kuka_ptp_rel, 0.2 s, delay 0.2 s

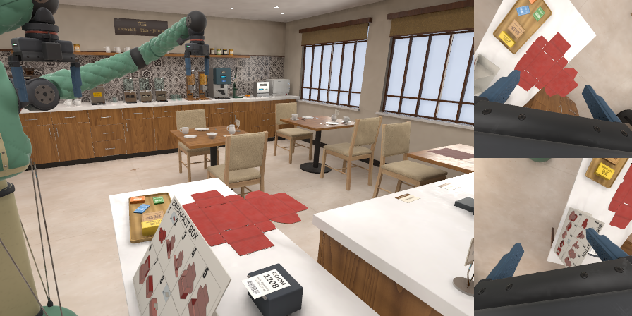R joints 93 23 -65 98 -83 115 -103, 724 14 1436, 0 0 -100, 0 100 0, 110. L joints 6 106 12 98 109 -105 11, 576 705 1475, 0 0 -100, 0 100 0, 110. Torso joints 836. Base. Camera 1485 -329 1499, -53 79 -29, 83 56 0

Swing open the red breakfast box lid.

R: PTP_REL {A1 -0.04, A2 0.05, A3 0.00, A4 -0.04, A5 -0.02, A6 -0.02, A7 -0.10}
L: PTP_REL {A1 -0.22, A2 0.14, A3 0.09, A4 -0.01, A5 0.09, A6 0.12, A7 0.03}
SET_base({forward -33.7, left 41.3, turn_left -2.49})
